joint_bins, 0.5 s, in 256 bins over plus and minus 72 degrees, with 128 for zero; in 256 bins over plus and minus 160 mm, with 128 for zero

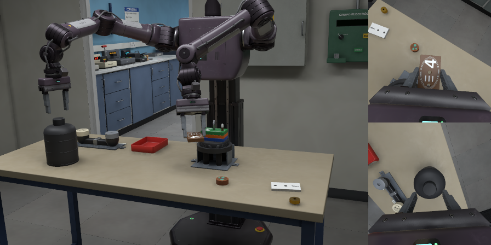R joints 114 42 -134 55 -77 30 -151, 584 -457 214, 0 0 -100, 94 -34 0, 65. L joints 111 11 -126 96 -66 -7 21, 549 91 144, 38 20 -90, 47 -89 0, 53. Torso joints 733. Base. Camera 1794 584 501, -90 -38 -23, -38 92 -3

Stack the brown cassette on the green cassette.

128 128 128 128 128 128 128 152 139 158 129 155 149 124 59 101 128 128 128 128
